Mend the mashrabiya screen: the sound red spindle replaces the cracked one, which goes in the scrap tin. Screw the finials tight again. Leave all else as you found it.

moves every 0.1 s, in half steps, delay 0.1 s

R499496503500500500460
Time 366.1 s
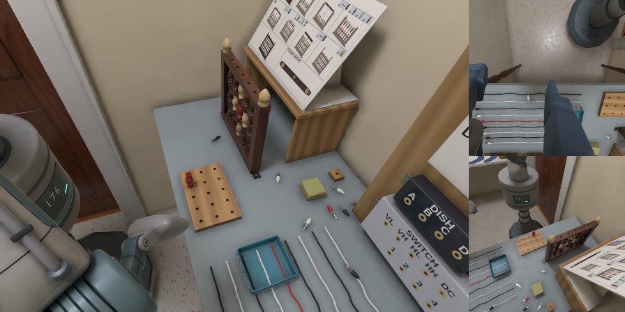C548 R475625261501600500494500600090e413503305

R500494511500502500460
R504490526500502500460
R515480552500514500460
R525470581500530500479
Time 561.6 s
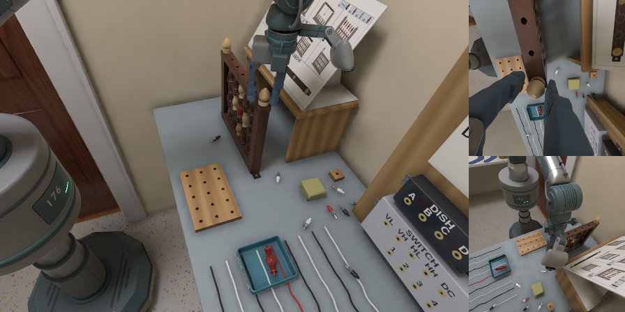C548 R527603391500600500600500508040e436518368

R492496512502394499500
R489498511503394501500
R487498510503394501500
R483498507500394500500
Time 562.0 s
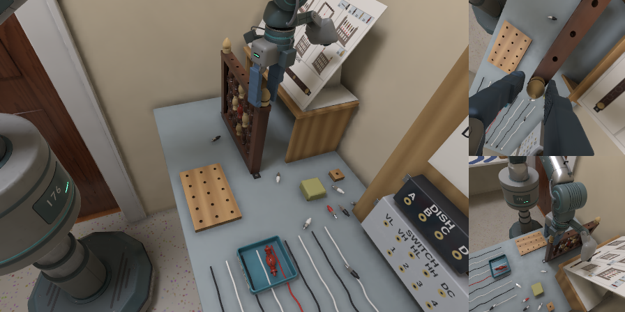C548 R525603394500600500565500576040e435517369

R482496503500394500500
R481496501501394502500
R482498499503394501500
R482498494503394501500
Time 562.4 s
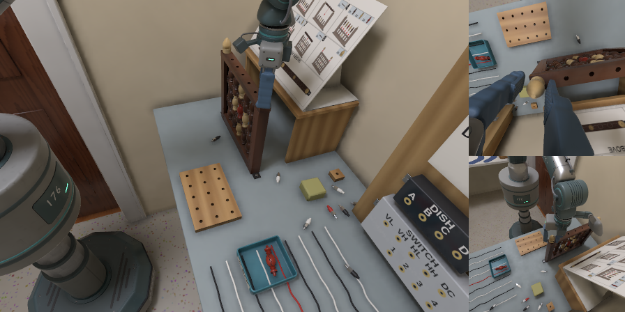C548 R522603395500600500493500600040e433514369

R481496491500394500500
R485496489500394500500
R486496488501394502500
R489498485501396502500
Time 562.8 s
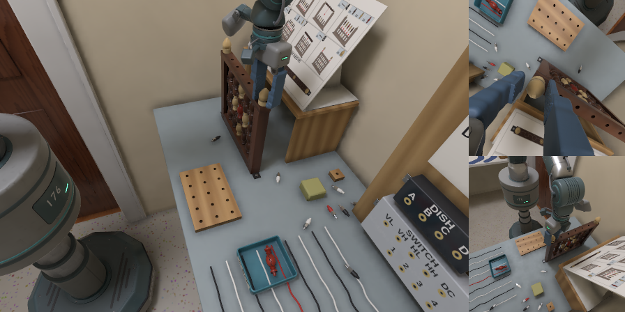C548 R519602393501600500425500566040e430511368

R490498482500396500500
R494496481500394500500
R497496482498396501500
R503498486498414501500
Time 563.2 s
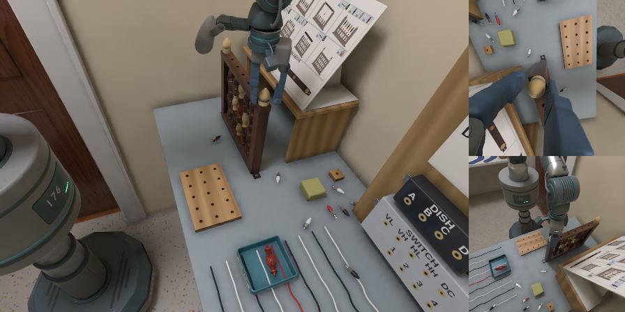C548 R518602391501600501400501504040e429509366

R505498491500436500460
R505498496500464500500
hold
hold
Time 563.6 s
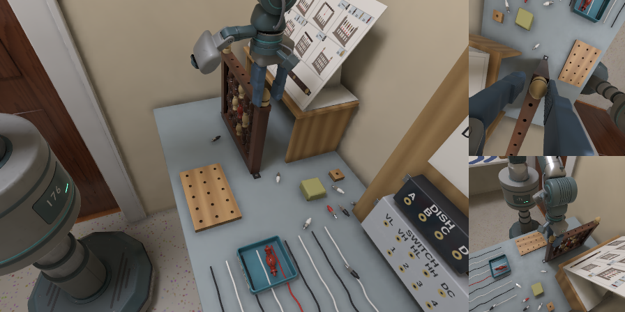C548 R519603389500600500410500456027e431510366

hold
hold
R497496499500504500500
R496496502500524500500
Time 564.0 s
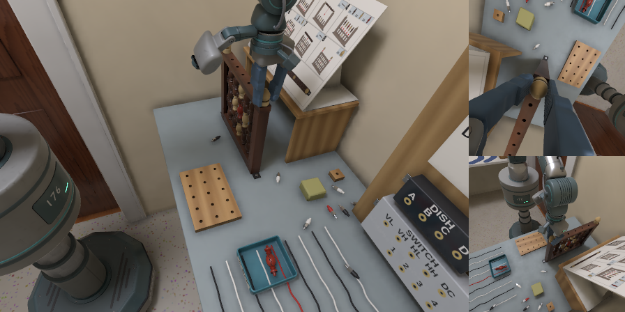C548 R519603389500600500410500456026e431510366

R495496504500548500500
R497496508500576500500
R496496510500596500500
R498496512499604498500
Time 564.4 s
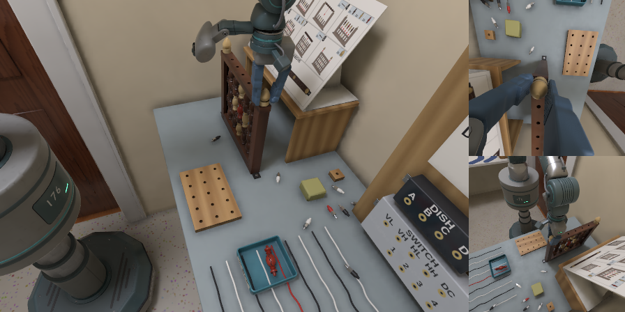C548 R519603390500600500400500506026e431511367

R500496511499606498500
R502496510502606499500
R504496509502606499500
R508496508501606497500
